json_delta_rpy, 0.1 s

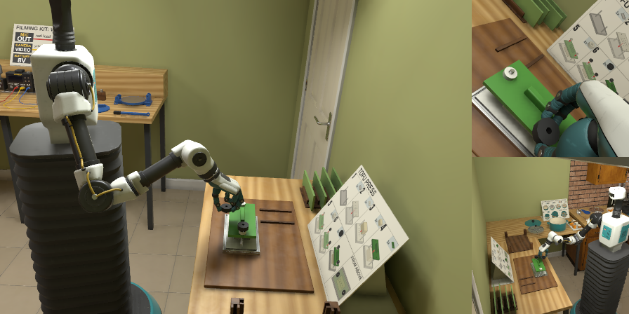R 468 -354 135, 0 -1 -100, 100 -4 0, 28, tips 15 25 124, 24 69 125, 6 68 125, -10 43 56, -22 42 51. Base. Camera 174 -1401 816, 26 87 -42, 96 -26 6

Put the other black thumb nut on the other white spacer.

{"arm": {"position": {"x": 6.1, "y": 5.5, "z": 0.7}, "rotation": {"roll": -0.4, "pitch": 0.1, "yaw": 7.6}, "grip": 0.14}}
